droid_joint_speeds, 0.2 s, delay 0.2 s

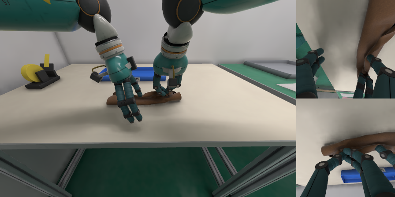R joints 92 43 -85 105 59 -74 0, 507 -58 46, 38 0 -93, 2 100 1, 0, tips 0 -7 146, 12 3 147, -12 3 147. L joints 75 45 -65 101 -97 72 66, 444 34 36, -5 -33 -94, 100 -3 -4, 108, tips 0 63 146, 12 -62 147, -12 -62 147. Torso joints 460. Base. Head 0 34. Camera 195 0 224, 83 0 -56, 0 -100 0

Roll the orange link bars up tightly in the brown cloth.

[0.00, 0.00, 0.00, 0.00, 0.00, 0.00, 0.00, 1.00, 0.000, 0.000, 0.000, 0.000, 0.000, 0.000, 0.000, 0.000, 0.000, -0.02, -0.01, -0.01, -0.02, -0.02, -0.02, -0.01, 0.14, 0.000, 0.000, 0.000, 0.000, 0.000, 0.000, 0.000, 0.000, 0.000, 0.000, 0.000, 0.000, 0.00, 0.00, 0.00]
